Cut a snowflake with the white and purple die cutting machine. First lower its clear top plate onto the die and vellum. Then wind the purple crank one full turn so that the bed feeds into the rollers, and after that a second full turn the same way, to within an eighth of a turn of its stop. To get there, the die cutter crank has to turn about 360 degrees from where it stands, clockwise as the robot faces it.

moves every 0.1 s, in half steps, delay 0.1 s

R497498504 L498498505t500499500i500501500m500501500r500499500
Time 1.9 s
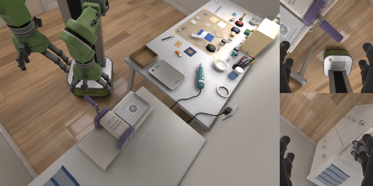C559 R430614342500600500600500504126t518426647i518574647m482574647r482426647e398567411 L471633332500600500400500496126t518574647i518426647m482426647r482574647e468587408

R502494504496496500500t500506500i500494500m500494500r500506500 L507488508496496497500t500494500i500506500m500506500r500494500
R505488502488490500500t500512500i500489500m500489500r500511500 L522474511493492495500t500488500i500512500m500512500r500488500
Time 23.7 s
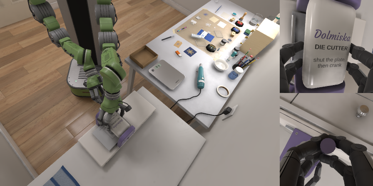C559 R480676338545556431555543571000t522497645i518507646m482493639r482485648e403664437 L492664307498592461445467423072t518542646i518454645m482449646r482534645e480633403

R519452531523500488500 Lm500539495
R517450527518500490500
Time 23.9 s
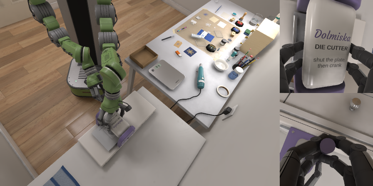C559 R482673340549559436557534575000t522496645i518506646m482493639r482485648e404662435 L492664307499592461445467423072t518542646i518454645m482449646r482534645e480633403

R512460523
R508472519505500502500 Lt501485499i500535495m500538495r500477495
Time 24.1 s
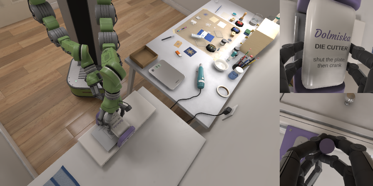C559 R482671341551560438558530576000t522496645i518506646m482494640r482486648e404661434 L493664307499592461445467423072t518542646i518454645m482449646r482534645e480633403

hold
hold
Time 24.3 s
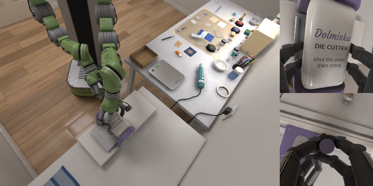C559 R483671341551560438558529576000t522496645i518506646m482494640r482486648e404661434 L493664307499592461445467423072t518542646i518454645m482449646r482533645e480633403

R509478520 L490532499501490511500
R513474525 L490536499501488511500t501486499i500534495m500537495r500478495
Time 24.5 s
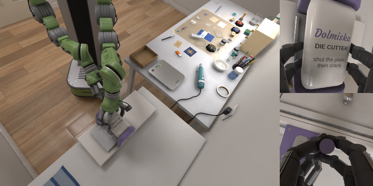C559 R483670341551560438558529576000t522496645i518506646m482494640r482486648e404661434 L492664307499592461446467423072t518542646i518454645m482449646r482533645e480633403

R515472528
R518472529 L489534497500488512500
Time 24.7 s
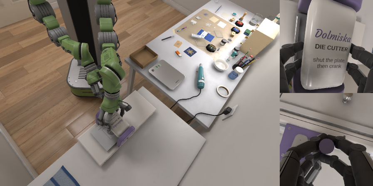C559 R483670342551560438558529576000t522496646i518505646m482493639r482485648e404661435 L492664307500592461446467422072t518542646i518454645m482449646r482533645e480633403

Lt501487499i500533496m500536496r500480496
Rr500548467 Li500533496
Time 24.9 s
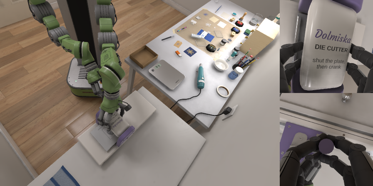C559 R483669342550560438559529575000t522495646i518505646m482493639r482485649e405661435 L492664307500592460447466422073t518542646i518453645m482448645r482532645e480634403

Rm500479483 L489532497m500536496
R511480521 Li500532497
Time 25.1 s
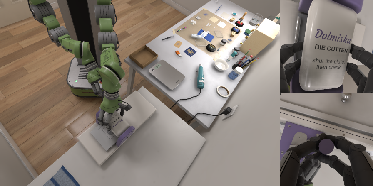C559 R484669343550560438559529575000t522495646i518505646m482493639r482485649e405661435 L492664307500592460447467422073t518542646i518453644m482448645r482531645e479634403

R511478519504500503500 L489532497
R510468515504502503500 L490532499501494511500t501488499m500535496r500482496
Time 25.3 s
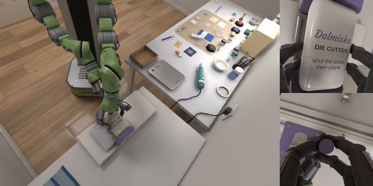C559 R484669343550560438559529575000t522495646i518505646m482493639r482485649e405661435 L492664307500592460447467422073t518542646i518453644m482448645r482531645e479634403

R509456509505504502500 L491532500501498511500
R504442503503504501500 L493532504500502513500
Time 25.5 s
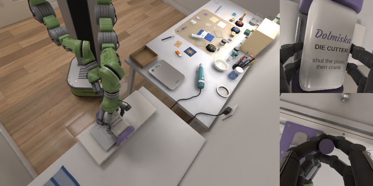C559 R484667343549561438560527575000t522496646i518505646m482493639r482485648e406659434 L493664307500592461446467423073t518543646i518454644m482449645r482532645e480634403

R495430496501506502500 L495534507500504513500t500488500i500530498m500533498r500482497
R486424487497506504500 L497532511501508511500
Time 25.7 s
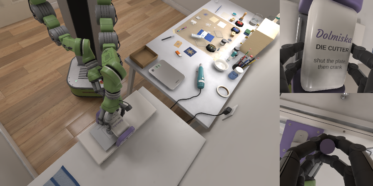C559 R484663342548562438561527574000t521498645i518507647m482495640r482487648e407657433 L493664308497592461444466424074t518545646i518456644m482452645r482535645e481634403

R476424477496506505500m500476482 L497530511502512508500t500483499i500531497m500533496r500477495
R467424473493506508500t497522485i500459470m500475481 L497526511501512506500t500474497i500538493m500540492r500466490
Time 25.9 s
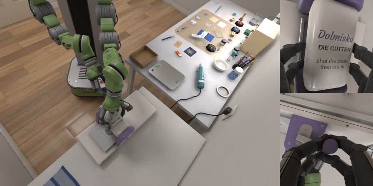C559 R482658341547562437562528573000t520502642i518510647m482496640r482488648e407655432 L493664308495592462442466426074t519548646i518458644m482455646r482538646e481634403

R464430467490506510500r500545468 L498522508501510506500t500469495i500542490m500544488r500460486
R465444465487504509500t498517488m500473480 L498518505t500468496i500543490m500544488r500458486
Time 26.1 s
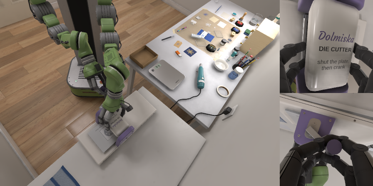C559 R480654338544561435563531572000t520504641i518511648m482497641r482489648e408653431 L493665309494592462441466427074t519548646i518459644m482456646r482538646e481634404

R465456465489502508500i500455469 L498514505t499469495r500458485
R466466466490500508500 L498512505
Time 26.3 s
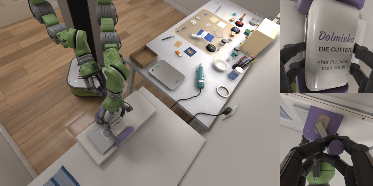C559 R477650335542560432562536570000t519505641i518513648m482497641r482489648e408651429 L492665308493592462441466427073t519548645i518459644m482457646r482538647e481633403

R469472472492500507500 L499510507497508504500
R477478478
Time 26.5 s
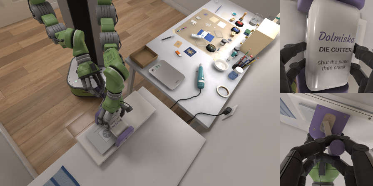C559 R475649333541560431561539569000t519506641i518513648m482497641r482489648e407650428 L492665308494592462442466426073t519548645i518459644m482457647r482539647e481633403

Ri500454468
L502508508
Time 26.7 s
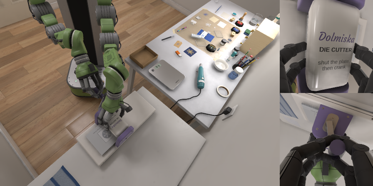C559 R474648332540559430561539569000t519506641i518513648m482497641r482489648e407650428 L492665308494592462442466426073t519548645i518459644m482457647r482539647e481634403

hold
R492494490t499511492i500463478m500479485r500536478 L500506509t500476498i500532495m500533493r500466491
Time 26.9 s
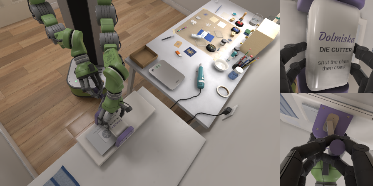C559 R474648331540559430561540569000t519506641i518513648m482497641r482489648e407650428 L492665308494592462442466426073t519548645i518459644m482457647r482539647e481634403

R494496497t500504498i500486495m500492496r500513495 L499498510499516503500t500492500i500511500m500512499r500488499
R496498502t500499500i500500501m500501500r500499500 L494488510499522503500t500501500i500500501m500499500r500501500
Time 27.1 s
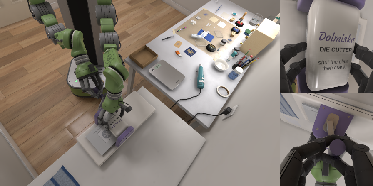C559 R473649332540559430561540569000t519506641i518514648m482497641r482488648e407650428 L492665308493593463441466427074t519549645i518459644m482457647r482540647e481633403

Ri500499500 L495484507497520504500i500499501
R496494502t500498500i500499499m500503500r500499499 L497484506t499501500i500499500m500499499r500501499
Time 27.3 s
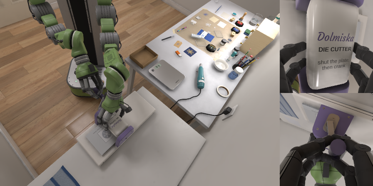C559 R474649331540559430561541568000t519505641i518517649m482497641r482486649e407651428 L491665309490593463437466430078t519550645i518456644m482454647r482542647e482633403

R486494512t500497500i500499499m500503501r500499499 L498480505t500502500m500500499r500501500
R475494525t500492502i500502498m500508502r500496499 L497474504t500506500i500495500m500496500r500505500
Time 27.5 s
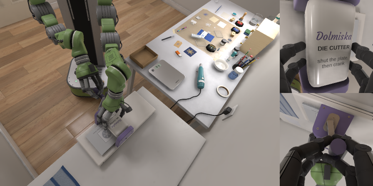C559 R474649332540559430561541568000t519504641i518518649m482498641r482486648e407651428 L492664309489592463436465432079t519551645i518456644m482452647r482543647e482633403

R463496536t500483504i500505497m500516504r500493499 L497452504t500511501i500485501m500489500r500516499
R457498542t499477504i500509496m500522504r500488499 L497434504t500511501i500482502m500485500r500519499
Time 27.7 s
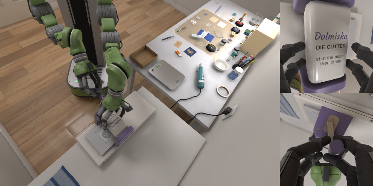C559 R471648335540558429561541568007t519499642i518521649m482502642r482484648e405652430 L492661309489592463435465432085t519554645i518453644m482450647r482546647e483632403

R455500543t499475503i500514496m500529504r500485499 L496424505t500506500i500489501m500490499r500513499
R457506542t500477502i500518497m500536503r500483500 L497422504t500500501i500496501m500497500r500504500
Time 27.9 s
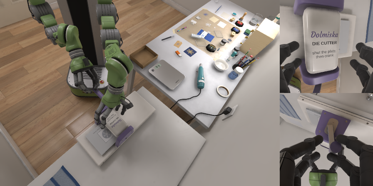C559 R466647339540558429561541568028t519483645i518527646m482512644r482477647e403655432 L491653309489592462435464433106t519562646i518440646m482440647r482559647e483627402

R466512534t500483501i500512500m500536501r500487500 L499432503
R477506524i500504501m500521499 L499452503t500498500i500501500
